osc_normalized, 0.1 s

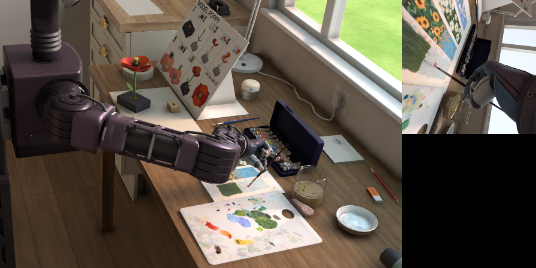R 615 -104 75, 67 -39 -64, 50 86 1, 0, tips 15 31 91, 16 45 91, 6 37 58, -8 35 51, -18 34 46. Base. Camera -155 -1288 992, 37 78 -51, 92 -37 10

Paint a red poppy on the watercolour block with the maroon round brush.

[0.001, -0.001, 0.007, 0.000, 0.000, 0.000, 0.99, 0.000, 0.000, 0.000, 0.000, 0.000, 0.000, 0.000, 0.000, 0.000, 0.000, 0.000, 0.000, 0.000, 0.000, 0.000, 0.000, 0.000, 0.000]
